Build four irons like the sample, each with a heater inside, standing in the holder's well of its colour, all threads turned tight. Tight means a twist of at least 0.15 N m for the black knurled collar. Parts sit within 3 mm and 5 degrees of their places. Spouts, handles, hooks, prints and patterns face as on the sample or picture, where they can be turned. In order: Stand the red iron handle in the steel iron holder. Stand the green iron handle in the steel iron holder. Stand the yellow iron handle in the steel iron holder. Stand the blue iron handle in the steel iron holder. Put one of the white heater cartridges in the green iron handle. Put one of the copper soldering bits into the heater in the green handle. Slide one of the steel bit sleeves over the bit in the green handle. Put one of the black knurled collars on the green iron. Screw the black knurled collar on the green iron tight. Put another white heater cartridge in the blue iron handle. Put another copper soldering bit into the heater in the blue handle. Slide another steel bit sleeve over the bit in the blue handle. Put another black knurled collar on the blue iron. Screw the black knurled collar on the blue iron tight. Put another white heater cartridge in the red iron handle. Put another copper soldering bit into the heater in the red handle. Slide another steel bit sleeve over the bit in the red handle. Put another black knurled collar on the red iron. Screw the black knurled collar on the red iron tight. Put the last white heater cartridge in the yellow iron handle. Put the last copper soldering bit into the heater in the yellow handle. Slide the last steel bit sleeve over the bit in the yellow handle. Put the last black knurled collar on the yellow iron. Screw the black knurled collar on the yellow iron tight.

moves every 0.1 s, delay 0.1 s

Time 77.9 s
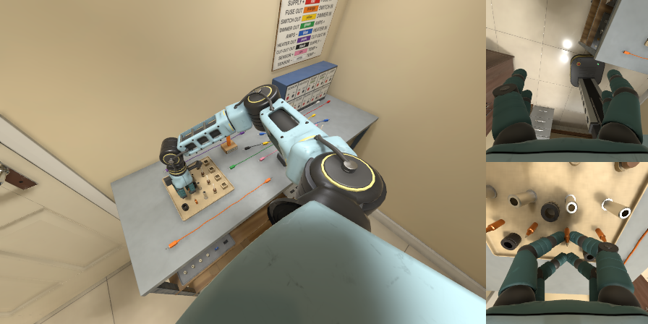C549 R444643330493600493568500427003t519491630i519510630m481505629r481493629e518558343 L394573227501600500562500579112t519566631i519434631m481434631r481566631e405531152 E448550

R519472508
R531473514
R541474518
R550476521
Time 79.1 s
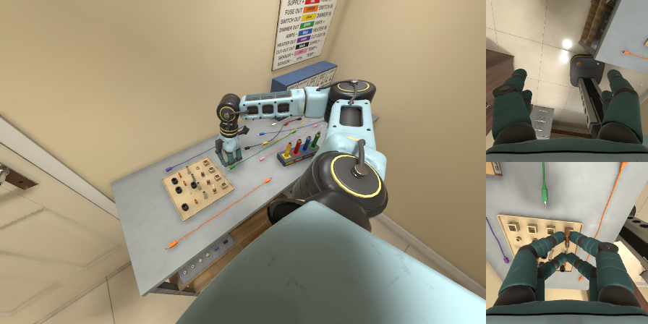C549 R493619352492599493569500427003t519491630i519510630m481505629r481493629e570553335 L394573227501600500562500579112t519566631i519434631m481434631r481566631e404531152 E448550

R558486525e537509472
R558486525e532511473
R558487525
R559487525
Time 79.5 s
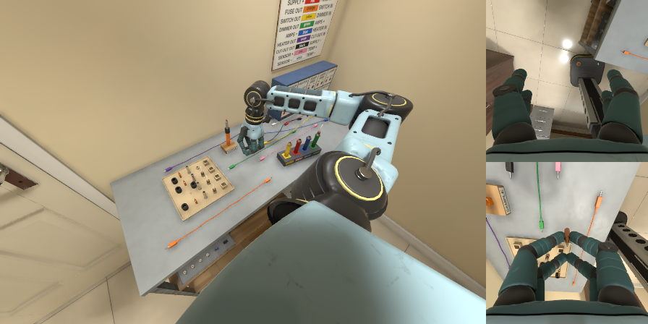C549 R513614361492599493569500427003t519491630i519510630m481505629r481493629e583556325 L393573227501600500562500579112t519566631i519434631m481434631r481566631e404531152 E448550

R559488525
R559488525
R559489524e512506484
R559489525e509506487
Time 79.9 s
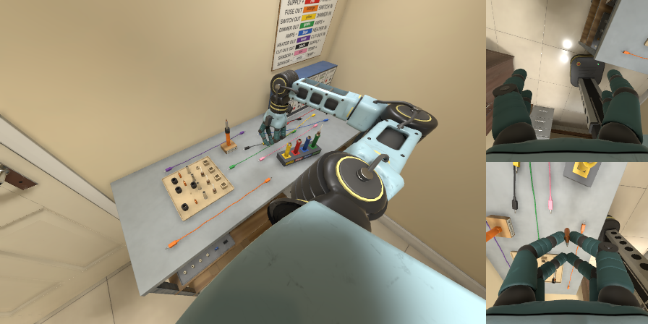C549 R534609371492599493569500427003t519491630i519510630m481505629r481493629e589558318 L393573227501600500562500579112t519566631i519434631m481434631r481566631e404531152 E448550

R559489525e506505491
R559490525
R559491525500500499500
R558491525
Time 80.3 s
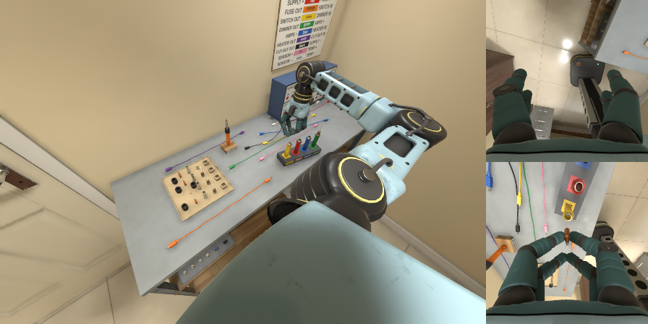C549 R555606380492599492569500427003t519491630i519510630m481505629r481493629e591559315 L393573227501600500562500579112t519566631i519434631m481434631r481566631e404531152 E448550

R558491525
R554493523e494497508
R550494521e491498513
R544496518
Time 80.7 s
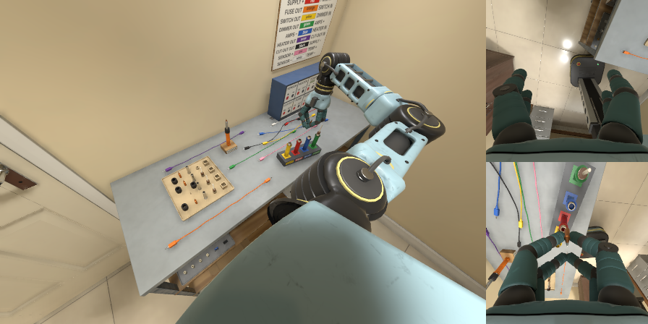C549 R575603389491599492569500427003t519491630i519510630m481505629r481493629e589558318 L393573227500600500562500579112t519566631i519434631m481434631r481566631e404531152 E448550

R538498516
R531500512
R524502509
R515504506
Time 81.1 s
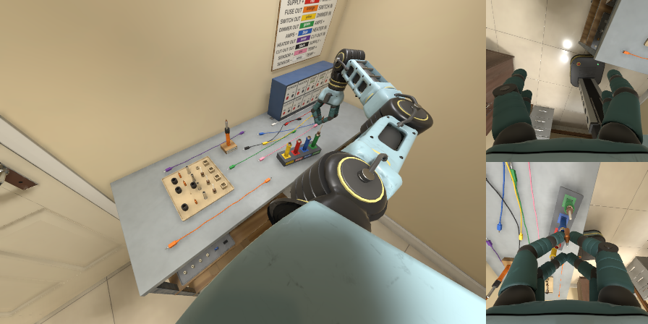C549 R587604394492599492569500427003t519491630i519510630m481505629r481493629e586556322 L393573227500600500562500579112t519566631i519434631m481434631r481566631e404531152 E448550

R507505503
R502504500
hold
hold
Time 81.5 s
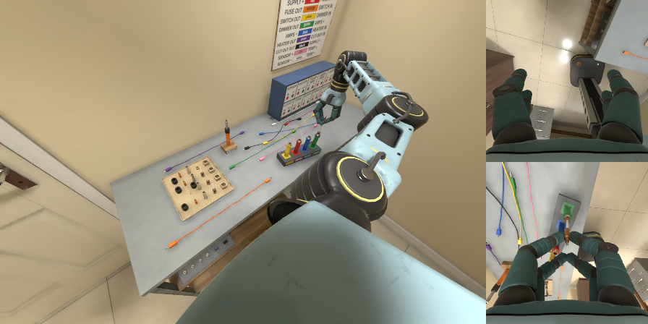C549 R588605395492599492569500427003t519491630i519510630m481505629r481493629e585556323 L393573227500600500562500579112t519566631i519434631m481434631r481566631e404531152 E448550

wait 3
R500499498
hold
hold
R500498498
hold
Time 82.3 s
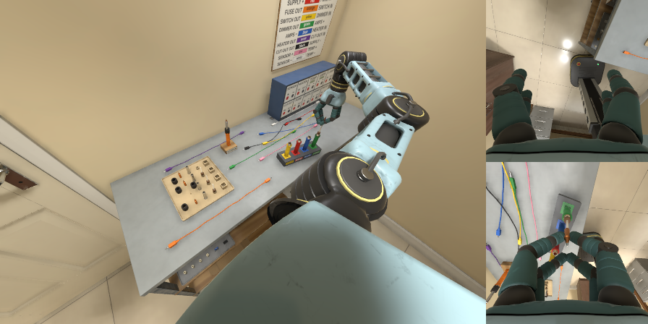C549 R588605395493599492569500427003t519491630i519510630m481505629r481493629e585556323 L393573227500600500562500579112t519566631i519434631m481434631r481566631e404531152 E448550

R500499498
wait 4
R500500499499500501500
hold
R500501499
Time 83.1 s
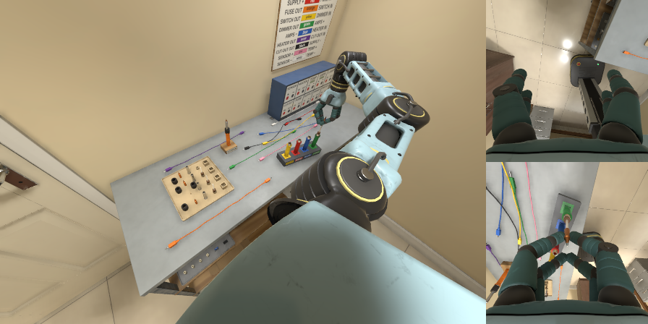C549 R588605395492599492569499427003t519491630i519510630m481505629r481493629e585556323 L393573227500600500562500579112t519566631i519434631m481434631r481566631e404531152 E448550

R500502498
R500502498
R500503498
hold
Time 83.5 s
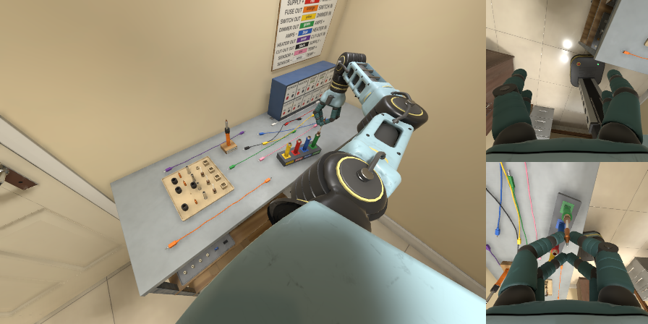C549 R588606395492599491569499427003t519491630i519510630m481505629r481493629e585556323 L393573227500600500562500579112t519566631i519434631m481434631r481566631e404531152 E448550

hold
hold
R500504499
R500508498t500505498i500491496m500495498r500505498
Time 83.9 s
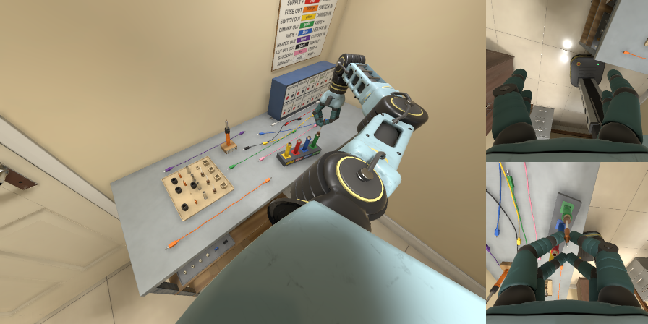C549 R588607395492599491569499427003t519491630i519510630m481505629r481493629e585556323 L393573227500600500562500579112t519566631i519434631m481434631r481566631e404531152 E448550

R500511498t500502499i500497499m500498499r500502499
R501511499t500499500i500501500m500501500r500499500
R501507499t500497500i500503500m500503500r500497500
R500503499t500496500i500504500m500504500r500496500
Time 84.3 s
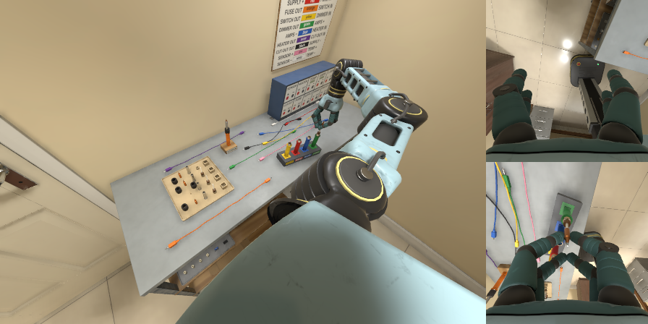C549 R588612395492599491569499427007t519489630i519512631m481507629r481492629e585556323 L393573227500600500562500579112t519566631i519434631m481434631r481566631e404531152 E448550

hold
Rm500504501r500496501
Rt500498500m500505501r500496501
Ri500501500m500505501r500496501
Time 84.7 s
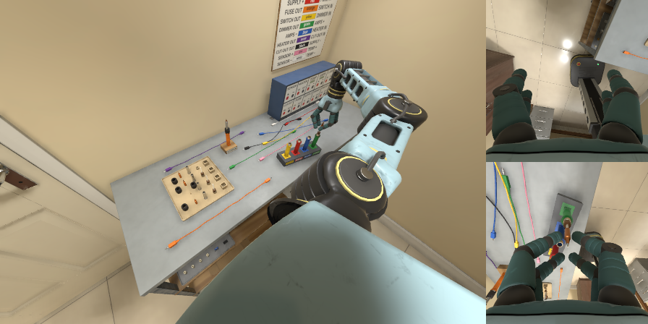C549 R588612395492599491569499427013t519486630i519515631m481512630r481488630e585556323 L393573227500600500562500579112t519566631i519434631m481434631r481566631e404531152 E448550

R500495499m500504501r500497501
R500490498t500497500i500503500m500505501r500495501
R499483498t500497501
R496478496500501500500
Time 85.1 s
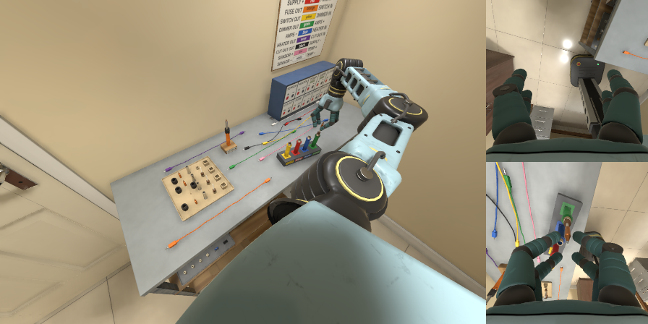C549 R588609395492599491569499427018t519483631i519517631m481517631r481483631e585556323 L393573227500600500562500579112t519566631i519434631m481434631r481566631e404531152 E448550

R485478492
R473482487500502500500i500501500e509505489
R459489482500503500500e511507486
R450495478500505500500e510509487
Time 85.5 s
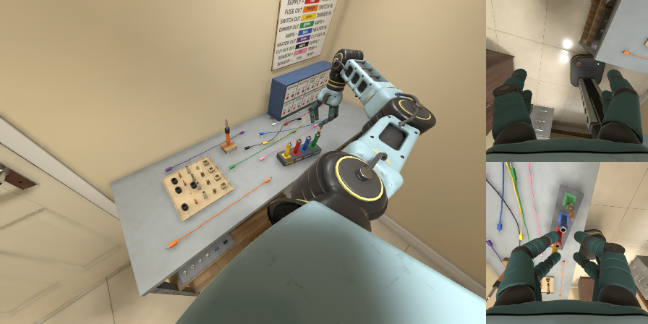C549 R579602391492599492567499426021t519482631i519518631m481518631r481482631e588556319 L393573227500600500562500579112t519566631i519434631m481434631r481566631e404531152 E448550

R443500475500505501500
R441503474500505501500
R440506473499505501500
R440507473499505501500
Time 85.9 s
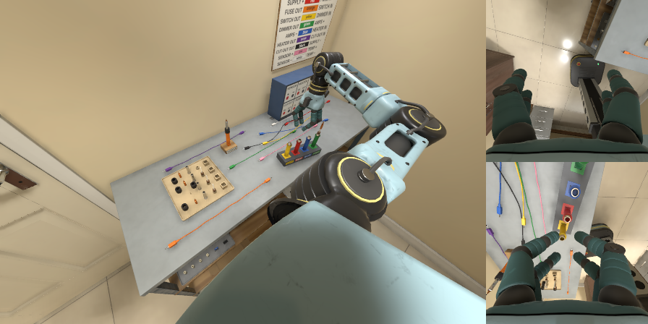C549 R559603383492599493562500422021t519481631i519518631m481518631r481482631e591558316 L393573227500600500562500579112t519566631i519434631m481434631r481566631e404531153 E448550

R439509474499505501500e496503505
R439510474500505501500
R440511474500505501500
R441512473500505501500
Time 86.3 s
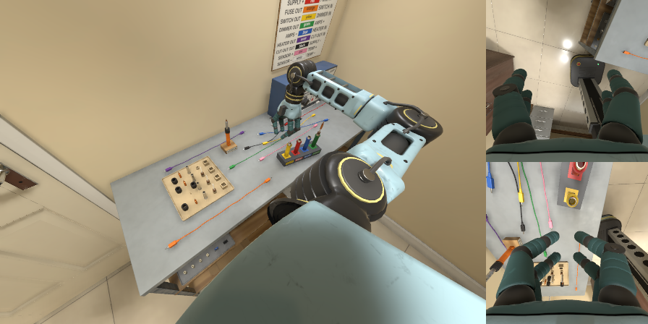C549 R537607374492599494557500418021t519482631i519518631m481518631r481482631e589559318 L393573227500600500562500579112t519566631i519434631m481434631r481566631e404531152 E448550

R441513473499505501500
R440514474499506501500
R440515474499506501500
R441515474500505501500
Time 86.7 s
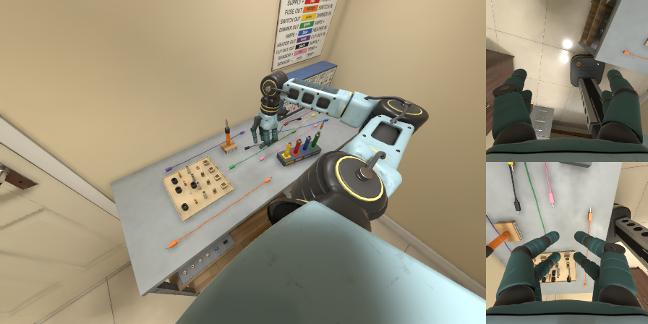C549 R515612365492599494551499414021t519482631i519518631m481518631r481482631e583556325 L393573227500600500562500579112t519566631i519434631m481434631r481566631e404531152 E448550

R441516474500505501500
R441516474500505501500
R441517474500505501500
R442518474500505501500
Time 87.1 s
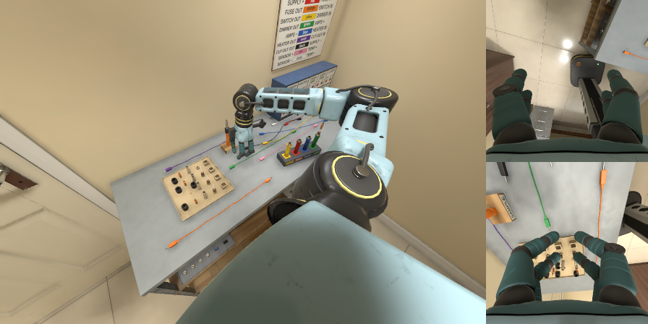C549 R494618356492600495546499411021t519482631i519518631m481518631r481482631e571553335 L394573227500600500562500579112t519566631i519434631m481434631r481566631e404531152 E448550

R442519475500505501500e450493524 Le500500500
R443520475500506501500e445494522
R443521476500506501500e442495518
R444523475500505501500
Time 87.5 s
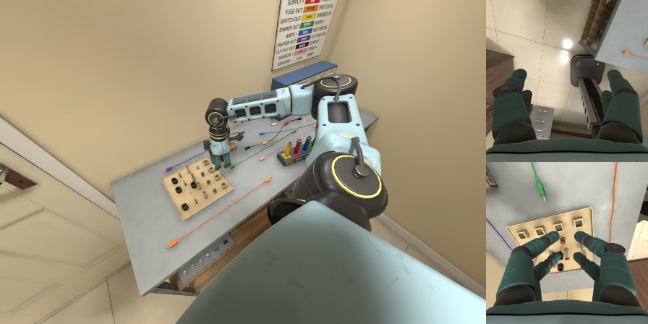C549 R474625347491600495540499408021t519482631i519518631m481518631r481482631e552551343 L394573227500600500562500579112t519566631i519434631m481434631r481566631e404531152 E448550

R448524477500505501500
R453524479501504501500
R461524482501504501500
R469524486
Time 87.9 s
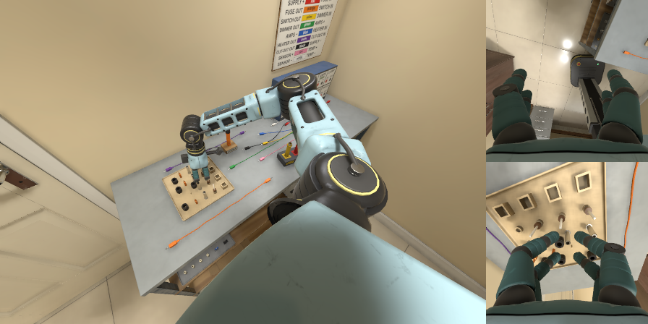C549 R456634340491600496535500406021t519482631i519518631m481518631r481482631e533553345 L394573227500600500562500579112t519566631i519434631m481434631r481566631e405531152 E448550

R480524491500502501500
R490522495
R497517498
R500511499
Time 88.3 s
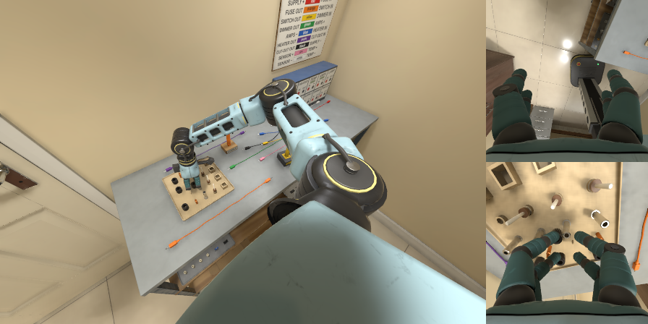C549 R451642338491600496533500406021t519482631i519518631m481518631r481482631e526557344 L394573227500600500562500579112t519566631i519434631m481434631r481566631e405531152 E448550

R501506500
hold
hold
hold
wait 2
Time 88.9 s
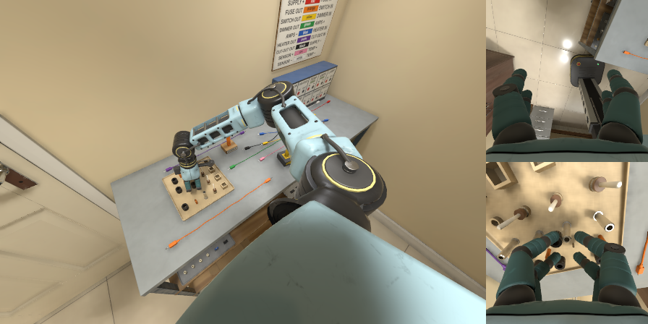C549 R451644338491599496533500406021t519482631i519518631m481518631r481482631e526557344 L394573227501600500562500579112t519566631i519434631m481434631r481566631e405531152 E448550

hold
R501500500
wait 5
R502501500t500506499i500496500m500496500r500504500
R502502500
Rt500505500i500496500m500496500r500505500
Rt500504500i500496500m500496500r500504500
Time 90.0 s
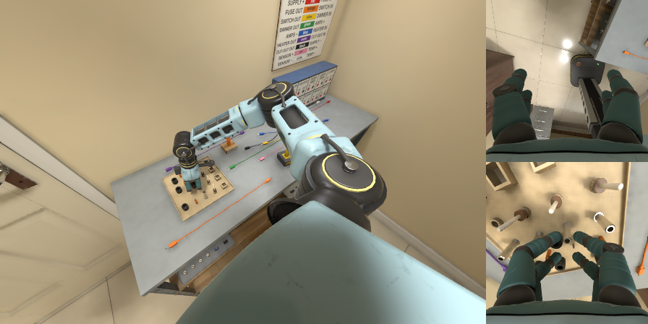C549 R451644338491599496533500406013t519486631i519515631m481515631r481485631e526558344 L394573227501600500562500579112t519566631i519434631m481434631r481566631e405531152 E448550

Ri500496500m500496500r500504500
R501499499t500501500i500498500m500498500r500502500
R501496499t500503499i500495498m500496498r500504498
R501491499t500506497i500490496m500492496r500508496
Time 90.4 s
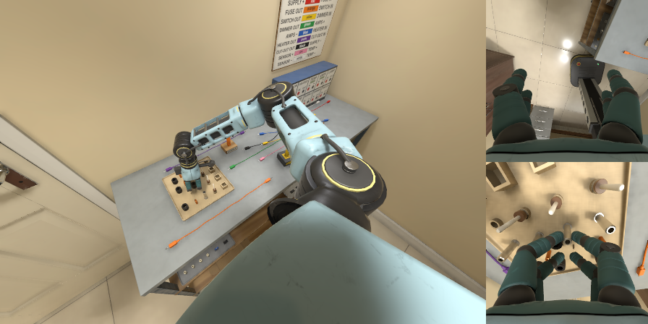C549 R451644338491599496533500406009t519488631i519514631m481511631r481489631e526557344 L394573227501600500562500579112t519566631i519434631m481434631r481566631e405531152 E448550

R501483500t500508496i500487494m500489495r500511495
R502474500i500488495e505487501 Le500500500
R507467502t500507497i500488495
R515462505
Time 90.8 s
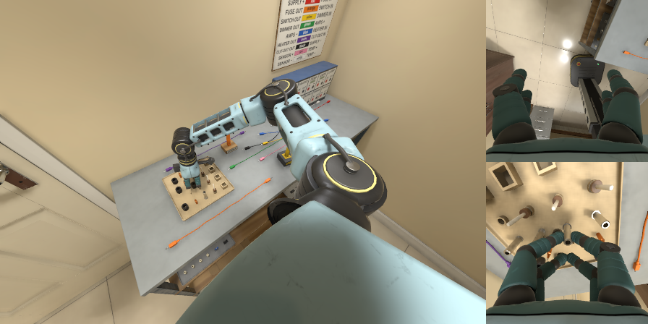C549 R451637338490599497533500406006t519490630i519512630m481506628r481494628e529553345 L394573227501600500562500579112t519566631i519434631m481434631r481566631e405531152 E448550

R527462511
R539463516
R548467520
R553470522
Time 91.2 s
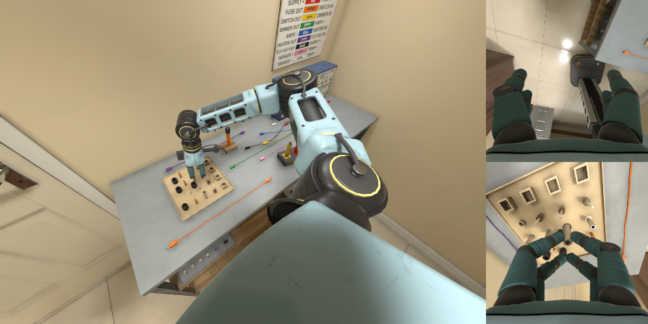C549 R462624342490599497533500406006t519490630i519512630m481506628r481494628e544550345 L394573227501600500562500579112t519566631i519434631m481434631r481566631e405531152 E448550

R556474523
R558477524
R558479524
R558481524
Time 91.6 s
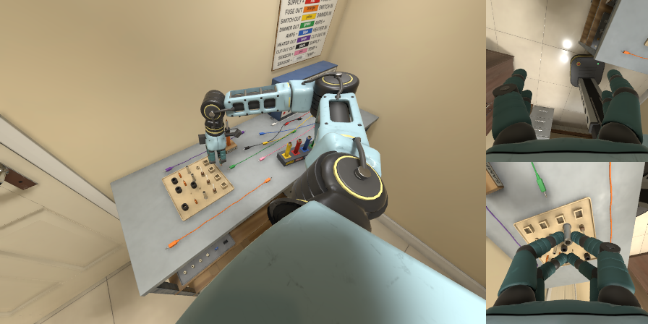C549 R481614351490599497533500406006t519490630i519512630m481506628r481494628e564551339 L394573227501600500562500579112t519566631i519434631m481434631r481566631e405531152 E448550

R559482524
R559483524500500498500
R560484524
R560485524e527514475
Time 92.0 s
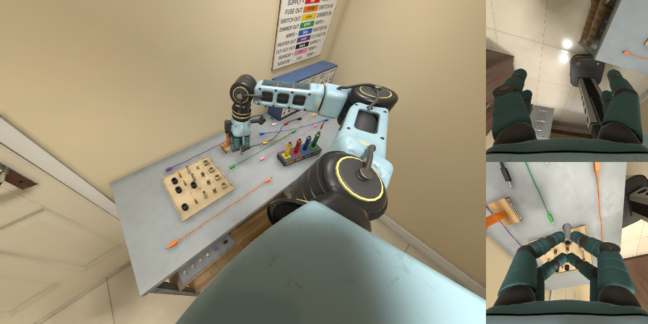C549 R502608360490599496533500406006t519490630i519512630m481506628r481494628e579554329 L394573227501600500562500579112t519566631i519434631m481434631r481566631e404531152 E448550

R560486525e525512476
R560486525e519512479
R560487525
R560487524
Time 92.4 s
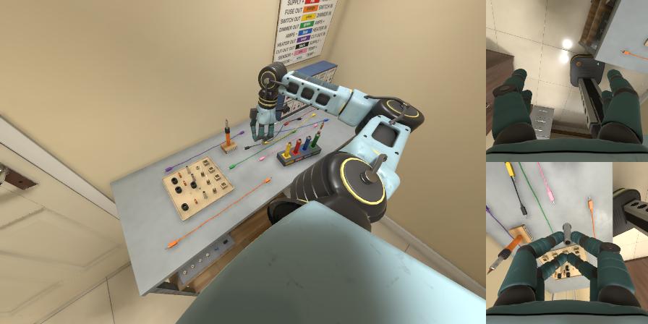C549 R523603369490599496533500406006t519490630i519512630m481506628r481494628e587559321 L393573227501600500562500579112t519566631i519434631m481434631r481566631e404531152 E448550

R560488524
R561489524
R561490525e504503494
R561490525
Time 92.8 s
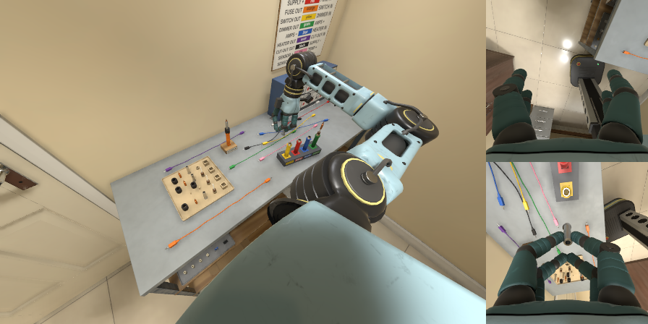C549 R544599378490599496533500406006t519490630i519512630m481506628r481494628e590560317 L393573227501600500562500579112t519566631i519434631m481434631r481566631e404531152 E448550

R560491525
R560492524
R557493523
R553495521
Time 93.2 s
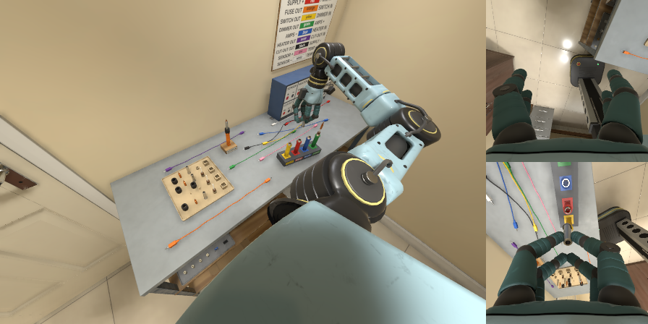C549 R566596387490599496533500406006t519490630i519512630m481506628r481494628e589558318 L393573227500600500562500579112t519566631i519434631m481434631r481566631e404531152 E448550

R546496518
R540498515
R532501512
R525503509
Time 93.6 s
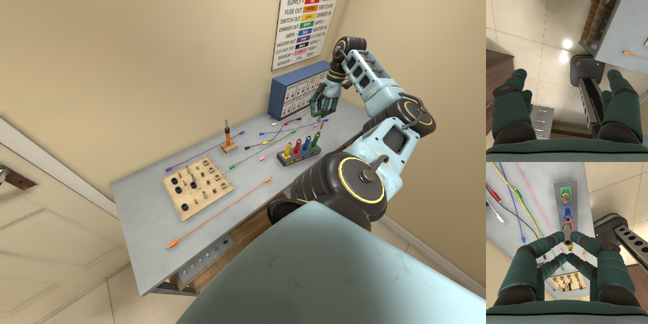C549 R582595394490599496533499406006t519490630i519512630m481506628r481494628e586556322 L393573227500600500562500579112t519566631i519434631m481434631r481566631e404531152 E448550

R516505505
R508505502
R503504500
hold
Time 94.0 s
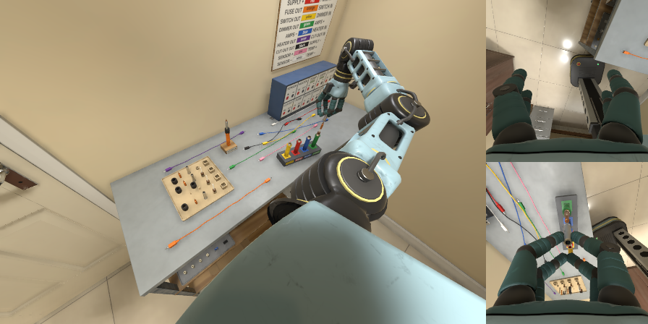C549 R587597396491600496533500406006t519490630i519512630m481506628r481494628e585555323 L393573227500600500562500579112t519566631i519434631m481434631r481566631e404531152 E448550

hold
hold
hold
Rt500506498i500487494
R500499498
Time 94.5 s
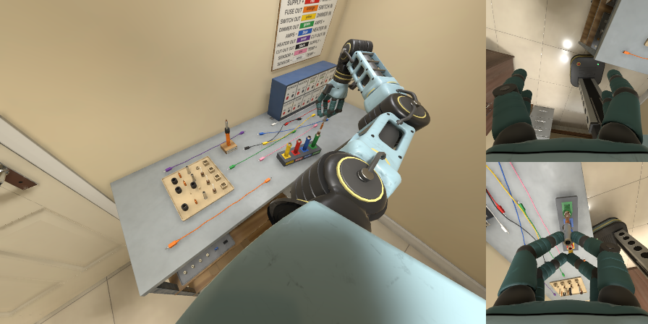C549 R587597396491600497533500406006t519490630i519512630m481506628r481494628e585555323 L393573227500600500562500579112t519566631i519434631m481434631r481566631e404531152 E448550

hold
hold
R500499498
hold
hold
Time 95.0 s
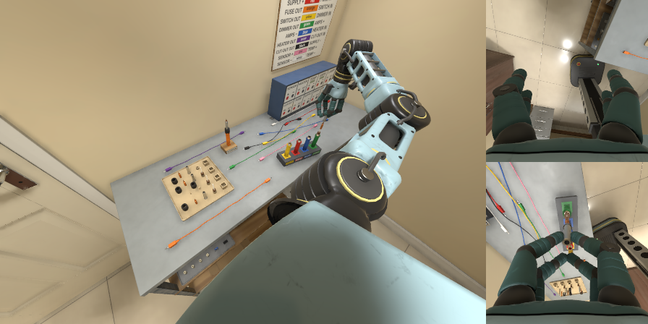C549 R587597396491600497533500406006t519489630i519512630m481506628r481494628e585555323 L393573227500600500562500579112t519566631i519434631m481434631r481566631e404531152 E448550

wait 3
R500499498501500500500
R500500498502500500500
hold
R500501499
